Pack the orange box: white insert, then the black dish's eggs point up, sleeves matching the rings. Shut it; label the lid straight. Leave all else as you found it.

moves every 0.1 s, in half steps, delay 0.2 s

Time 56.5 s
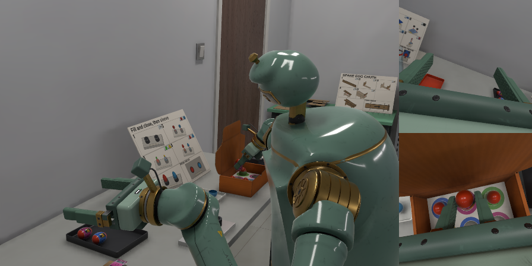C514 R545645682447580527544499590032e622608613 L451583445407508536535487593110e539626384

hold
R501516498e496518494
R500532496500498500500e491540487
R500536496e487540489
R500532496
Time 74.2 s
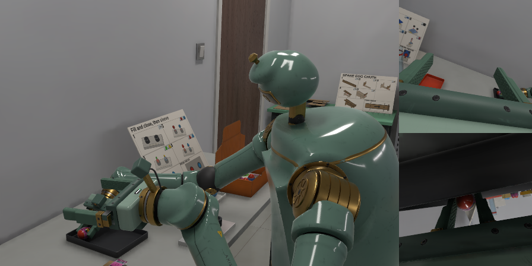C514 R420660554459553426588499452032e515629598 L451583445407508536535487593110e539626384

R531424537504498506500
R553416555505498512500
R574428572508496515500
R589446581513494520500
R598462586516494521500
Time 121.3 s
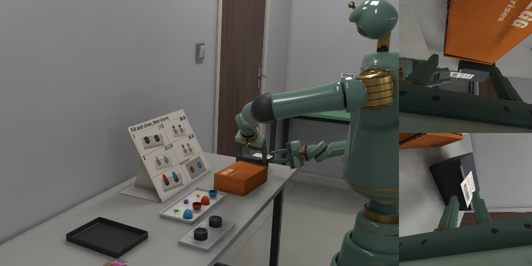C514 R584647718419529551475404516026e695617712 L558633687522578559410493543072e556569585

R497500501500500500474 L465508512518492486460
R502498501 L481508506510494494482
L495504502504498497500
hold
hold
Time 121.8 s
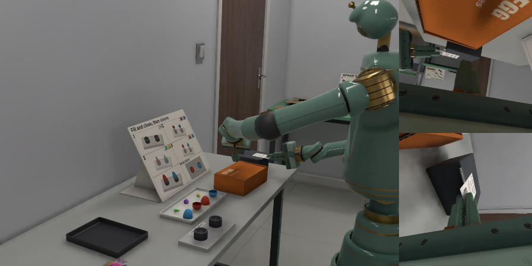C514 R581646719419528551476404515000e694618712 L549632691527562574406500535000e560579585

R502508501
R502502501
R503494499
R506480496
R515458492
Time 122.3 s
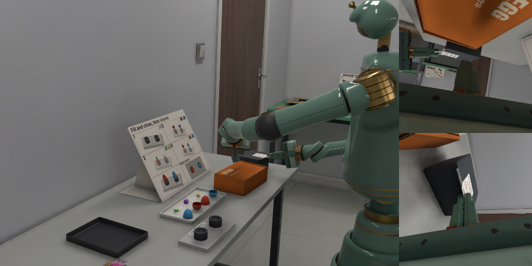C514 R581646719419529551476404515000e694618712 L548632691528562574406500535000e560579585

R519442483497500501500e514494507
R512436457492500498500e502504487
R497442428486502497500e483522456
R482464404487502498500e463534431
R467490395492500498500
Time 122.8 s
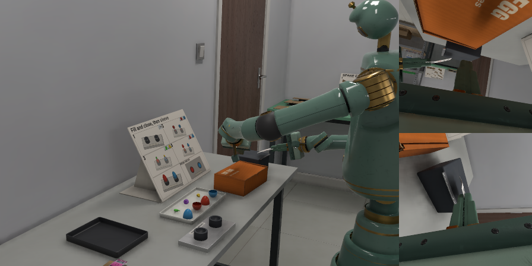C514 R584633712419532549474405520000e695619709 L549632691528562574406500535000e560579585

R458506395497500496500
R452512399502500496500
R438510421507500499500
R425510444510500498500
R434520479507500499500e435494484
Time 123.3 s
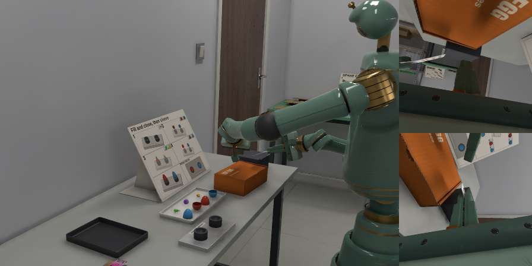C514 R573632684420536548472407523000e679625687 L549632691528562574406500535000e560579585

R454530507
R480522515500498500500
hold
hold
hold
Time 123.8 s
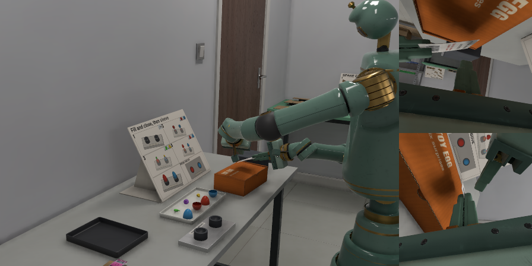C514 R560637682421534550471406519000e669624685 L549632691528562574406500535000e560579585

R500514500
R500526500 L500502500
R500524500 L500516500
R501520498 L500530500
R501518498 L500538500
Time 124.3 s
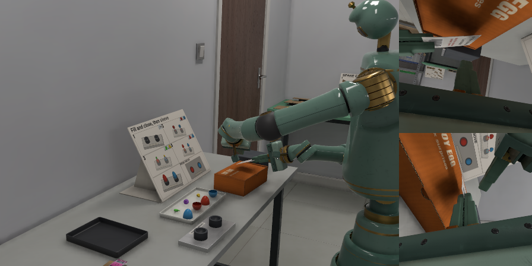C514 R560641682421534550471406519000e669624686 L548633691528562574406500535000e560580586

R500516500 L501538498
L503536499
L500534500
L500526500
L500518500
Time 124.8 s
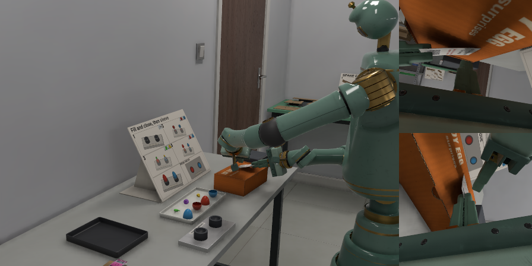C514 R560644681421534550471406519000e669624686 L548643691528561574406500535000e564586589

R503500499 L501510498
R503500499500500500513
R500494500
R500488500
R500492500
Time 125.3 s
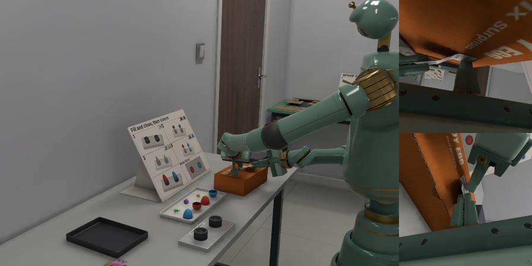C514 R560644681421535550471406519013e669624686 L549645691528561574406500535000e565587590

R503496499
R510494494
R519492489
R521490488
R519488489500500500487
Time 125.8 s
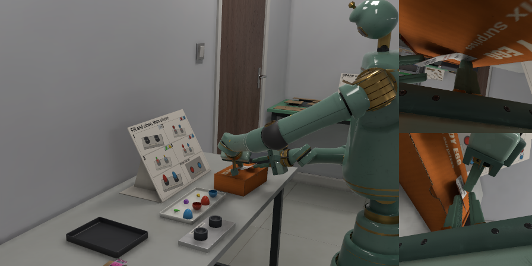C514 R562642680421535550471406519013e671625685 L549645691528561574406500535000e565587590

R505484498498500495500
R489482508495500491500
R472492517492500485500
R463506522489500481500
R462518524490500484500
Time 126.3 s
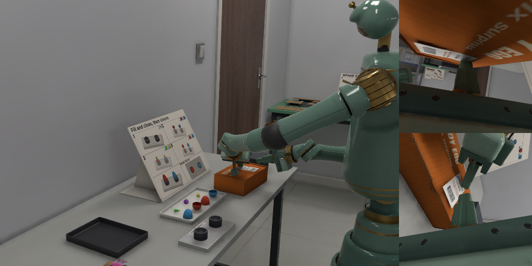C514 R563639680422540549467408521000e670624683 L549645691528561574406500535000e565587590

R465524521494500490500
R480524513e480494513
R494520504
R500512500
hold
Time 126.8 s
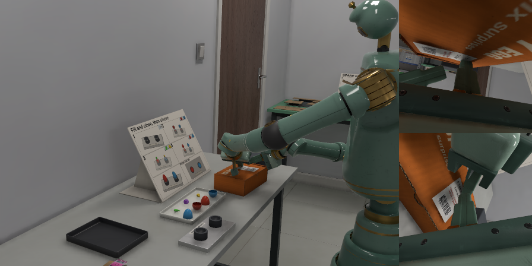C514 R555644685427550546458413527000e663623685 L548645691528561574406500535000e565587590

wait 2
R499500502
R499502502
R503502499
R507504495
R513504491
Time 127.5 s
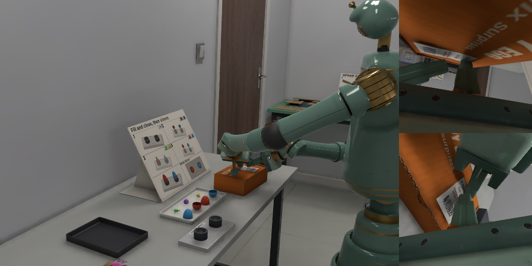C514 R555645685427550546458413527000e663623685 L549645691528561574406500535000e565587590

R519504489
R519504489
R516504490
R513504491
R512504493
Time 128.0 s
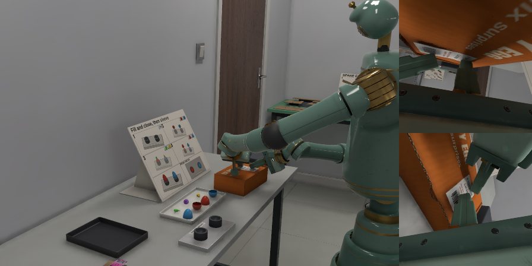C514 R559646682427550546458413527000e667624683 L549645691528561574406500535000e565587590

R509502495
hold
hold
hold
R500474500 L501482498e486480491
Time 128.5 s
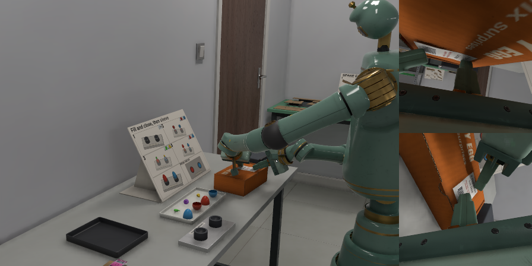C514 R562647681427550546458413527000e668624683 L549645691528561574406500535000e565587590

R505446503 L499454493
R529432518497500496500 L492426471
R553428537498502495500 L487418445
R562428555 L480420426
R559434562502500501540 L479434419500500500540e479456414
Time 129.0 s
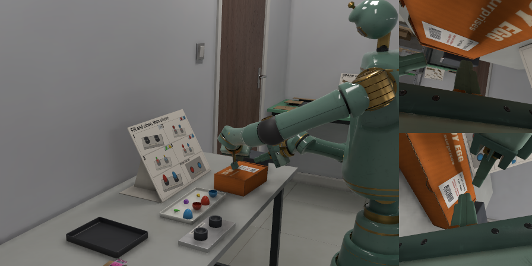C514 R566635683427552545456415528000e672625682 L547634687527562574406500535000e559579580

R547448550503500504540 L484450432500502500540e489464432
R533462532503502504540 L490466453501502498540
R518478518501502503540 L493480474501502498540
R505494507502502501540 L498494490500502500540
R501500503502500501529 L500500500500500500538
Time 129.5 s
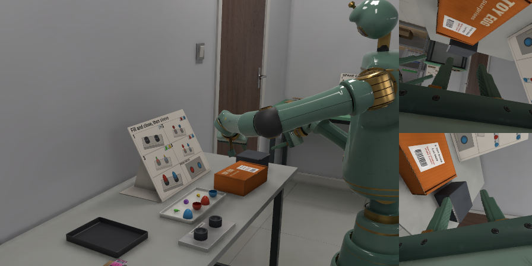C514 R578621695427550546457414527067e681625687 L542620670527562574406500535057e556571564

R500500500500500500500
hold
hold
R493504479500500500460 L510508520500500500460
R486508455500500500460e482502478 L522516542500500500460
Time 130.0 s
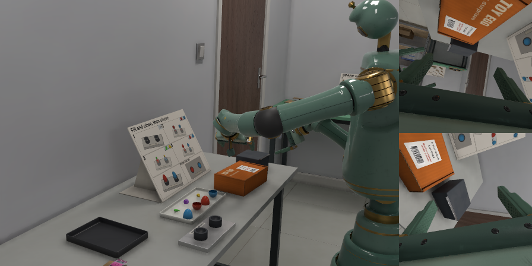C514 R578621695427550546458414527110e681625687 L542620669527561574406500535110e556571564

R482510445500500500460 L529522554500500500460
R482512445500500500460 L530526557500500500460
R481514442500500500460 L527534553500500500460
R480516446500500500471 L523544544500500500465
R476530457 L515556529e515528538
